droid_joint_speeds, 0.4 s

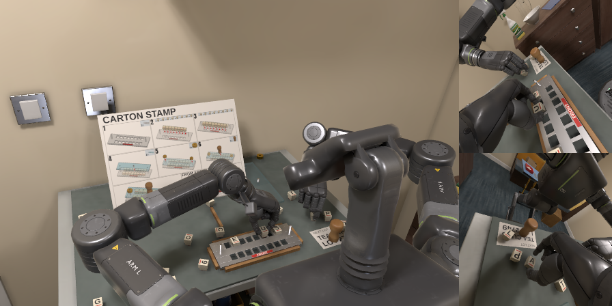R joints 109 45 -102 84 134 -101 -110, 442 -229 40, -4 2 -100, -87 49 5, 18, tips 15 24 124, 15 70 126, 6 43 74, -10 40 66, -21 39 59. L joints 97 27 -82 106 97 -59 -12, 421 -51 46, 1 -4 -100, -1 100 -4, 6, tips 16 -32 124, 16 -61 125, 7 -45 62, -11 -42 56, -22 -42 50. Torso joints 189. Base. Camera -206 332 723, 78 -34 -52, -38 -92 4

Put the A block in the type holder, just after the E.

[-0.04, 0.00, 0.00, 0.01, -0.03, 0.03, -0.01, 0.81, 0.000, 0.000, 0.000, 0.000, 0.000, 0.000, 0.000, 0.000, 0.000, 0.000, 0.000, 0.000, 0.000, 0.000, 0.000, -0.02, 0.00, -0.01, 0.01, -0.02, 0.02, 0.00, 1.00, 0.000, 0.000, 0.000, 0.000, 0.000, 0.000, 0.000, 0.000, 0.000, 0.000, 0.000, 0.000, 0.000, 0.000, 0.000, 0.000, 0.000, 0.000, 0.000]
